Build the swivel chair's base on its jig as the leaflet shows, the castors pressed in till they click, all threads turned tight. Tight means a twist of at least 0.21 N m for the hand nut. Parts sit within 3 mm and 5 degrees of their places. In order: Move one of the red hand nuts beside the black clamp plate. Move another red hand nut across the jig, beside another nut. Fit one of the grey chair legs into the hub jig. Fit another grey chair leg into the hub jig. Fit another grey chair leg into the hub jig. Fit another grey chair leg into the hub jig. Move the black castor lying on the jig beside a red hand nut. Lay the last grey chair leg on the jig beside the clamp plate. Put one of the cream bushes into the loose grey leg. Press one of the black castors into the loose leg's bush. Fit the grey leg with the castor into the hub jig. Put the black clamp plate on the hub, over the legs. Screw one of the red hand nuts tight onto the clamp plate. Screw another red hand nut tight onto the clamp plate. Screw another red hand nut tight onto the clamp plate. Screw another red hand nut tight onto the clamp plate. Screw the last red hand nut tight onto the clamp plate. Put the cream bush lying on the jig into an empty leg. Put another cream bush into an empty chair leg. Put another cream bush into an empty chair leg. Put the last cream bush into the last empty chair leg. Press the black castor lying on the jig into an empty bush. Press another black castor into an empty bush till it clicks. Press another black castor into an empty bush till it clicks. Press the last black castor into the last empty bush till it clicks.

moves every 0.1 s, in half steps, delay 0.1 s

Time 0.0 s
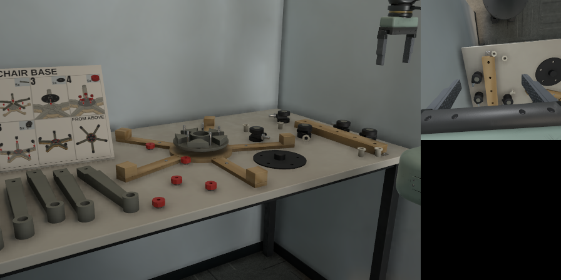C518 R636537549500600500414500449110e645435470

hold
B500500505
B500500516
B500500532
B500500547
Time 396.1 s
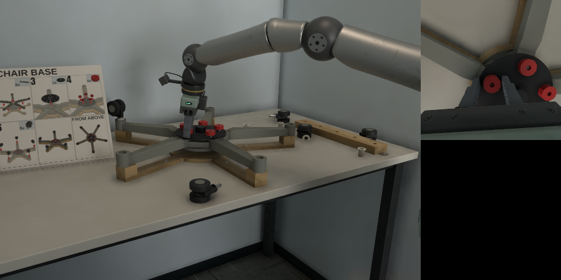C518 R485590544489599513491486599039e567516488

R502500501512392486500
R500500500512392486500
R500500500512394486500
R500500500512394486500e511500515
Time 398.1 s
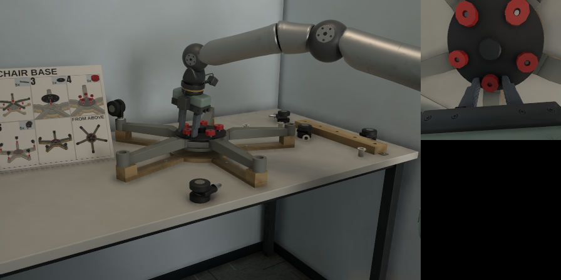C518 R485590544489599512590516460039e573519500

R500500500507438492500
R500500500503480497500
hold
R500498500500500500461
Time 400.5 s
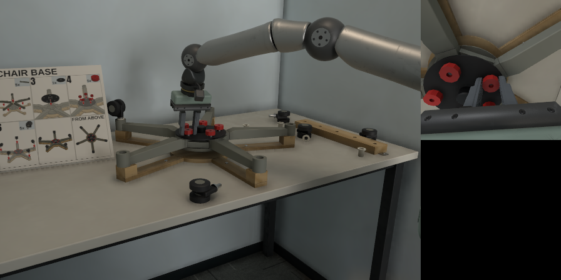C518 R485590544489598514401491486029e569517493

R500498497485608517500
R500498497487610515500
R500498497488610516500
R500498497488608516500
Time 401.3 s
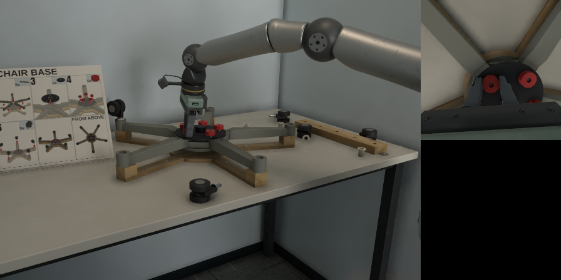C518 R485590544488599513487486598029e567517489

R500498497492562509500
R500500497497522503500
hold
hold
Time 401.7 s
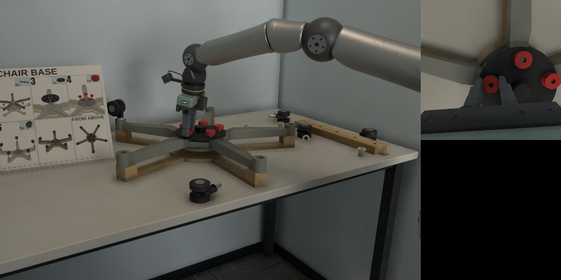C518 R485590544488598513536492593028e566517487

R501500496500500500511
hold
hold
hold
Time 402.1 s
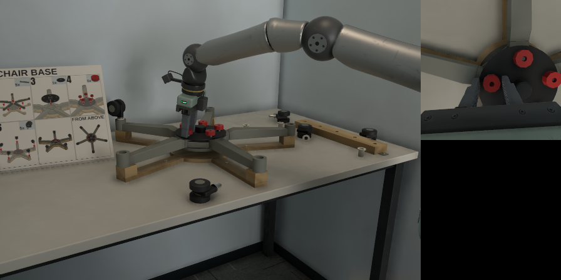C518 R485590544488598513536492593039e566516487

R500500500501492498500
R500500500505454494500
R500500500511414488500
R500500503512396486500
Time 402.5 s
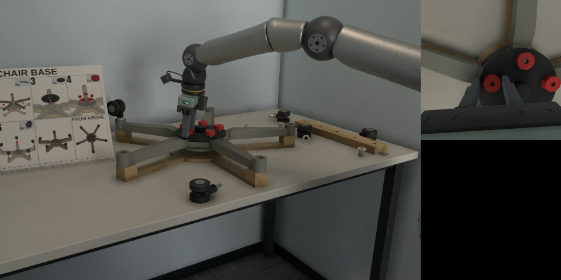C518 R485590544488599513512489599039e566516488

R500500500512392486500
R502500501512394486500
R500500500512394486500
R500500500512392486500
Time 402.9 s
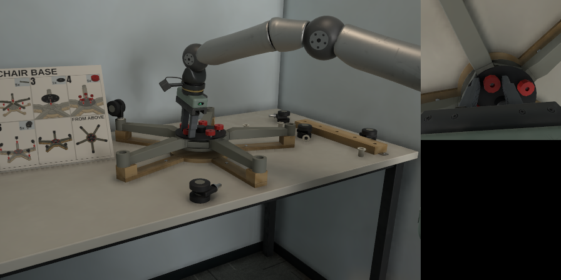C518 R485590544488599513435483574039e568516490

R500500500512392486500e510500516
R500500500512394486500
R502500501513394488500
R498500499515394486500
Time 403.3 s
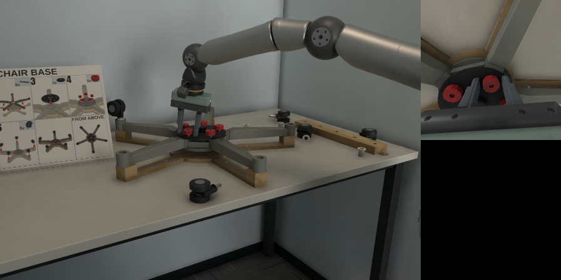C518 R485590544488599512401488500039e570516493

R500500500513394485500
R500502500512392486500
R500500500512392486500
R500498500513394485500
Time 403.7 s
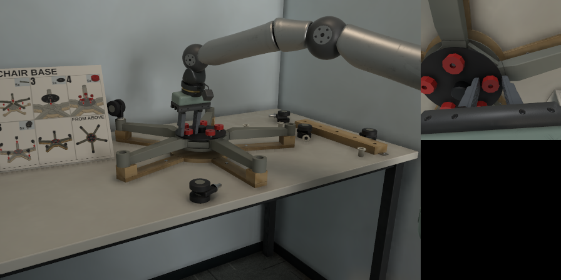C518 R485590544488598513425500434039e571516495

R500502500513394485500
R500500500512394486500
R500500500512392486500
R500498500512394486500
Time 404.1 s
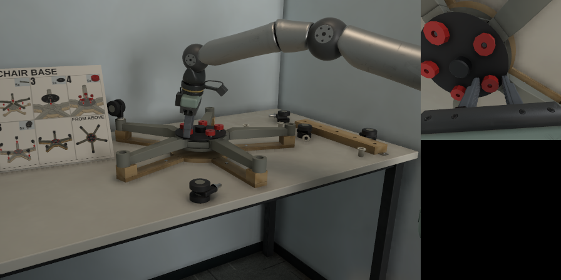C518 R485590544488599513509514401039e572517497

R500500500512394486500
R500500500513392488500
R500500500515392486500
R500500500513394485500
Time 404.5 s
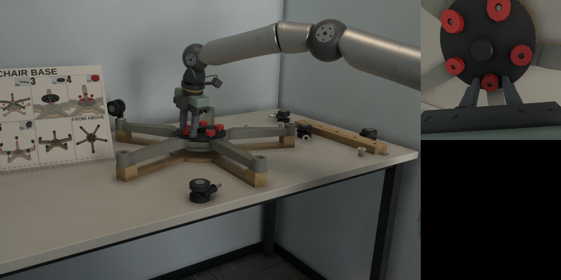C518 R485590544488598513579517442039e573518499

R500502500512402486500e507510514
R502500501507440492500
R500500500501480498500
R498500499500496500500
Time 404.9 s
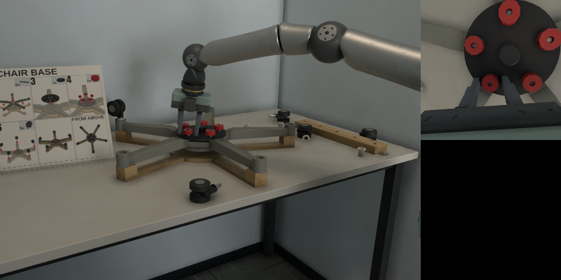C518 R485590544489599513599512496039e574519500

R500500500500500500461
hold
R500500500
hold
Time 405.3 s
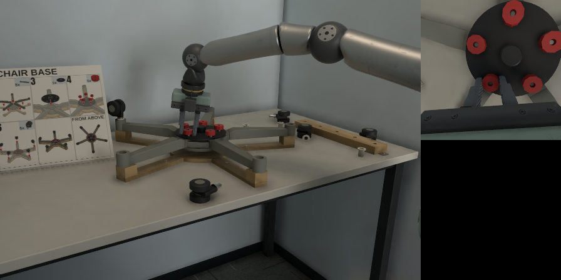C518 R485590544489599513599512496029e574519500

R500500500499508502500
R500500500495542506500
R500500500491580511500
R500500500488596514500
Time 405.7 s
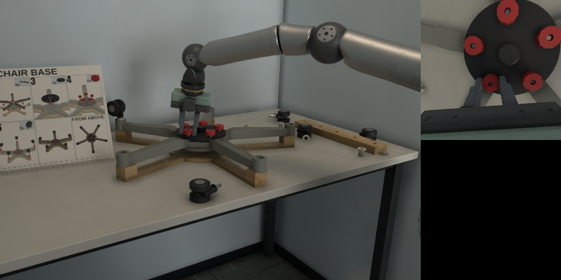C518 R485590544489599513596514474029e573519499

R500500500490600515500
R502500501490600515500
R503500500488600514500
R503500500488600514500
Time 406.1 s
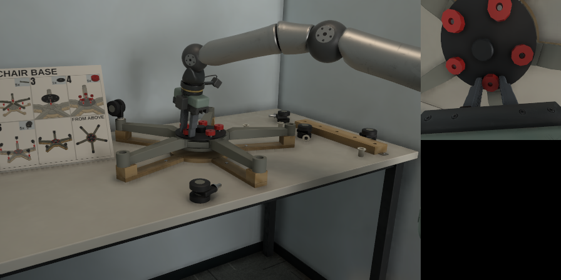C518 R485590544488598513550517415029e572518498

R503500500489600512500
R504500498487602512500
R503500497487600512500
R503500497487600512500
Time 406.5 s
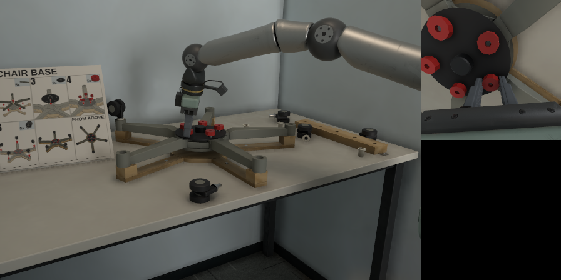C518 R485590544488598513475509404029e571517496

R503498497488600511500
R503498497488600511500
R501498496488600514500
R501498496487600515500
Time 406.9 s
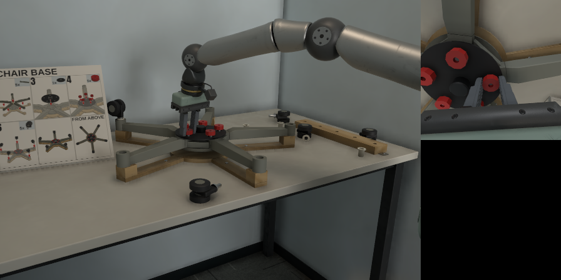C518 R485590544489598514415498447028e569517493

R500498497485600517500
R500498497485600517500
R500498497487600515500e503494497
R500498497487602515500
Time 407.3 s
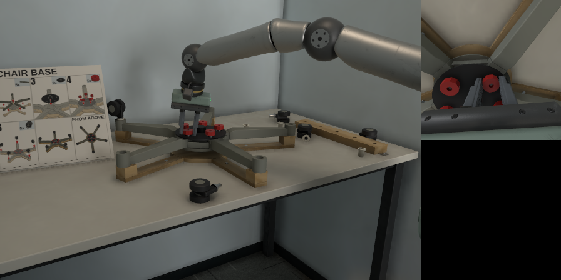C518 R485590544489599513403487521029e568517492

R500498497488602516500
R500498497490602515500
R501498498488596514500
R501498498492560509500
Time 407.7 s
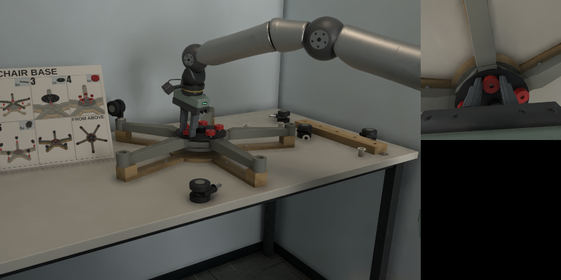C518 R485590544489599513445483582031e567516490

R501500498497522503500
hold
R501500498
R501500498499506502500
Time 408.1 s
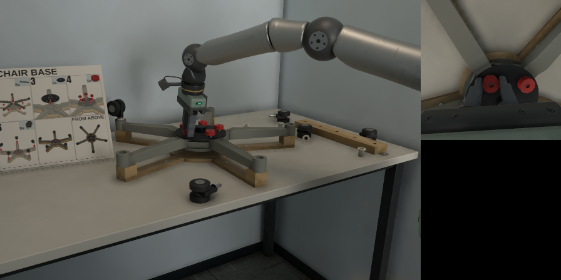C518 R485590544489599513461484591030e567516490

R501500498496534505500
R501500498493560508500
R500500497495546506500
hold
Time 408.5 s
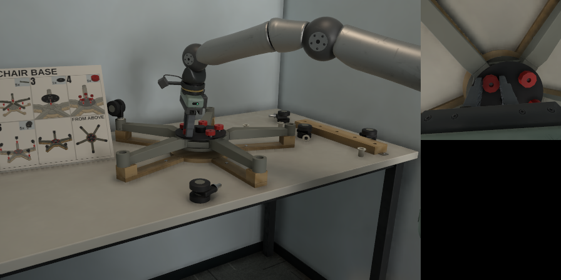C518 R485590544489599512487486598030e567516489

hold
R500500497496538505500
R500500497493566508500
R500500497496548507500
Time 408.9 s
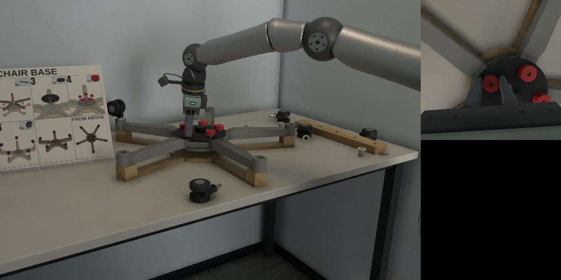C518 R485590544489599512508489599030e566517488

hold
hold
hold
R500500497500502500510
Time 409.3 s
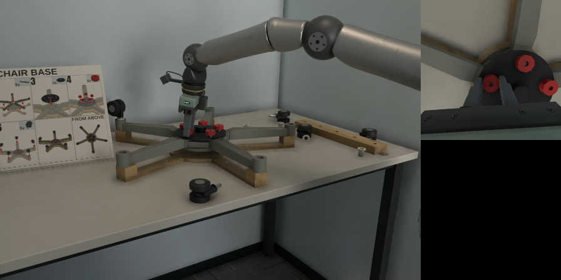C518 R485590544488598513522490597029e566516488

hold
hold
hold
R499500502503480497500
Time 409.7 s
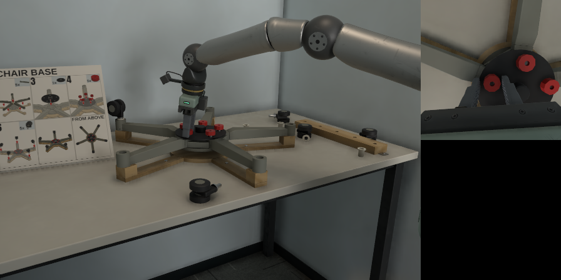C518 R485590544488598513523490597039e566516488

R499500502507448492500
R500502500508428491500
R500500500509420489500
R500500500507438492500
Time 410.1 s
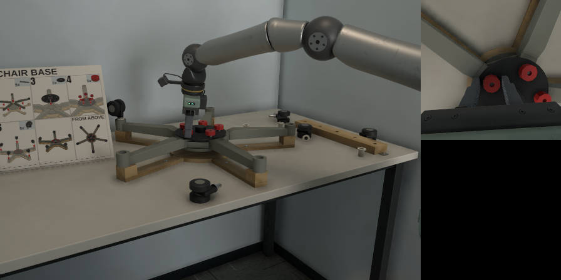C518 R485590544488599513481485597039e567516489

R500500500503472497500
hold
R500500500500500500500
R500500500500500500461
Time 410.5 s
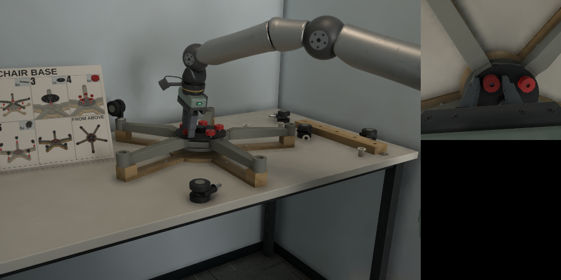C518 R485590544488598513461484591039e567516489

hold
hold
hold
R500500497499518502500
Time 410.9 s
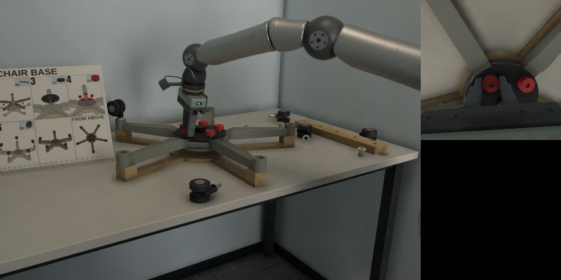C518 R485590544488598513461484591030e567516489

R500500497495552506500
R501500498493556508500
R501500498496532505500
hold
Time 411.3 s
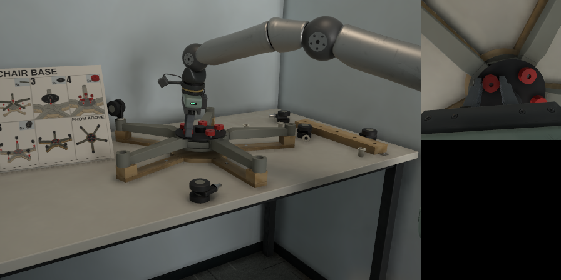C518 R485590544489599513490486599030e567516489

hold
R500500497500502500510
R500500497500502500506
R498500499
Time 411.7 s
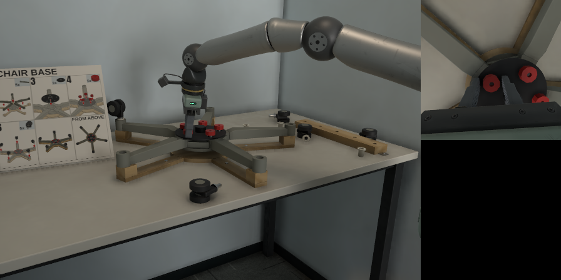C518 R485590544489599513491486599037e567516488

hold
hold
hold
R500490500
R500478500
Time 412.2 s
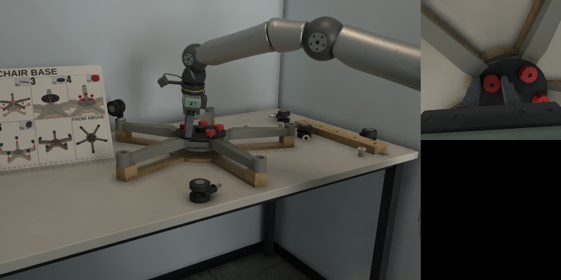C518 R485590544489599513491486599036e567516488

R500462500
R503452503500500503500
R512454513499502507500
R522464527499502513513
